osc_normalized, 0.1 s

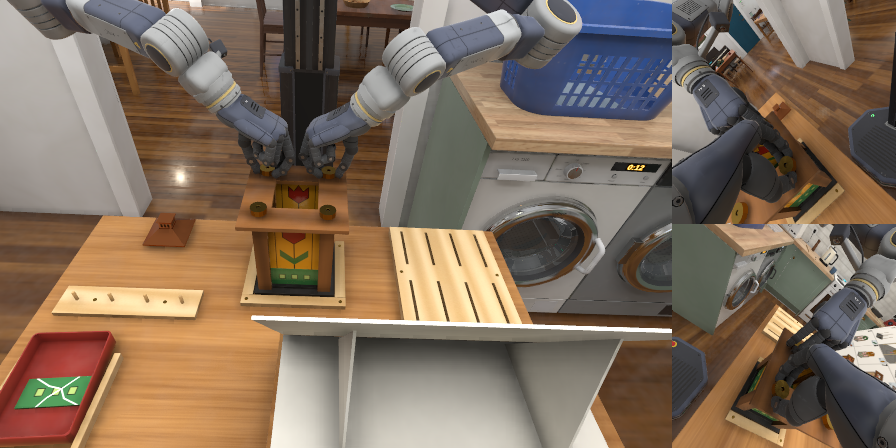R 393 -53 186, 0 -1 -100, 3 100 -1, 19, tips 15 30 124, 24 63 125, 6 63 125, -10 41 58, -21 40 53. L 393 59 187, 0 1 -100, 20 98 1, 19, tips 16 -30 124, 24 -64 125, 6 -64 124, -9 -41 58, -21 -41 53. Base. Camera 973 46 577, -74 4 -67, 0 100 6

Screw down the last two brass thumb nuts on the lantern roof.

[-0.001, -0.003, 0.000, -0.002, 0.004, -0.275, 0.92, 0.000, 0.000, 0.000, 0.000, 0.000, 0.000, 0.000, 0.000, 0.000, 0.000, 0.000, 0.000, 0.000, 0.000, 0.000, -0.001, 0.002, 0.000, -0.004, 0.005, -0.280, 0.92, 0.000, 0.000, 0.000, 0.000, 0.000, 0.000, 0.000, 0.000, 0.000, -0.003, -0.005, -0.009, -0.001, -0.003, -0.006, 0.000, 0.000, 0.000]
